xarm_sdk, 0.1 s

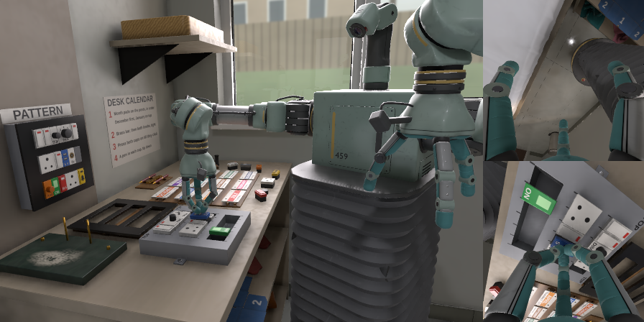R 399 -283 83, 0 0 -100, 48 -88 0, 0, tips 0 -6 147, 7 4 147, -6 4 148. L 360 221 228, 0 0 -100, 0 -100 0, 142, tips 0 82 147, 71 -41 147, -71 -41 147. Base. Camera 860 338 398, -68 -69 -24, -70 71 -3
right.set_servo_cartesian([398.6, -283.2, 82.6, -179.9, 0.2, 28.6])
right.set_gripper_position(0)
right.move_thumb(0.0, -6.4, 147.2)
right.move_index(7.1, 4.3, 147.2)
right.move_middle(-6.1, 4.1, 147.8)
left.set_servo_cartesian([359.6, 220.5, 228.0, -179.9, 0.1, 0.1])
left.set_gripper_position(850)
left.move_thumb(0.0, 82.0, 146.6)
left.move_index(71.1, -41.0, 146.5)
left.move_middle(-71.1, -41.0, 146.5)
base.move(0.0, 0.0, 0.0)

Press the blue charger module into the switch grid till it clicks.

right.set_servo_cartesian([398.6, -283.8, 65.4, -179.9, 0.2, 28.6])
right.set_gripper_position(2)
right.move_thumb(0.0, -0.9, 144.6)
right.move_index(1.1, 1.0, 144.2)
right.move_middle(0.9, 0.1, 143.8)
left.set_servo_cartesian([359.8, 220.4, 228.0, -180.0, 0.2, 0.1])
base.move(-0.1, 0.0, 0.0)
